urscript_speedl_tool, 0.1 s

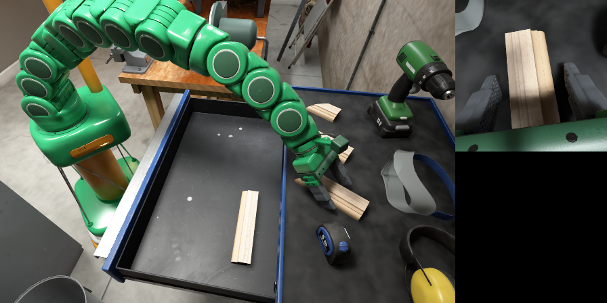R 240 509 306, 55 69 -47, -65 0 -76, 72. Camera 651, -1 76 65, 100 2 0

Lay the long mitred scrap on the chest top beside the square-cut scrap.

speedl(in_tool([0.044, 0.000, -0.126, -0.01, 0.06, -0.01]), a=5)
rq_move(60)
